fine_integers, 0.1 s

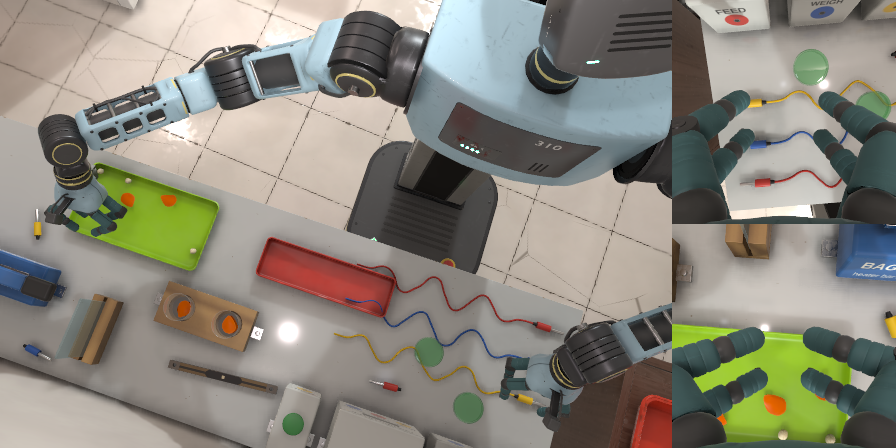R 411 -665 91, 50 5 -86, 9 -100 -1, 25, tips 19 -20 109, 19 20 109, -19 21 109, -19 -21 110. L 439 198 146, 37 -4 -93, -9 -100 0, 53, tips 18 35 131, 19 -34 131, -19 -34 131, -19 35 131. Base. Camera 453 -163 1136, -19 -5 -98, -32 95 1
41090,-66506,9074,-29973,-1279,-8145,2451,1857,-2034,10925,1857,2037,10900,-1857,2072,10904,-1857,-2071,10953,43888,19789,14645,30595,-1422,5949,5310,1839,3481,13063,1857,-3449,13106,-1857,-3435,13099,-1857,3453,13087,0,0,0

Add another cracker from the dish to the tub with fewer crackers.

38685,-70811,6037,-29924,-1768,-8173,2420,1857,-2039,10920,1857,2045,10890,-1857,2080,10894,-1857,-2079,10944,43906,19784,14636,30595,-1415,5937,5348,1839,3526,13066,1857,-3539,13109,-1857,-3413,13101,-1857,3527,13091,-5,-4,1
